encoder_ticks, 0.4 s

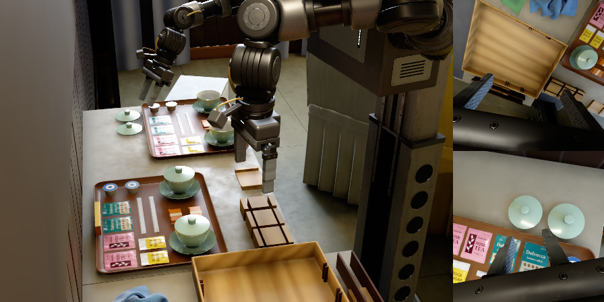R joints 17 68 -26 92 -52 -18 75, 511 -540 94, 49 9 -87, 23 -97 3, 44. L joints 124 38 -131 88 -73 27 134, 564 386 345, 0 0 -100, 0 -100 0, 110. Torso joints 806. Base. Camera 1004 1289 949, -34 -80 -49, -92 39 0
2243,2824,1752,3100,1459,1844,2897,44,3460,2482,562,3051,1218,2352,3578,110,806,0,0,2048

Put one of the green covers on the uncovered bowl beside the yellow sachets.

2524,2699,1623,2810,1235,1898,2616,44,3460,2482,562,3050,1218,2352,3578,110,806,0,0,2048
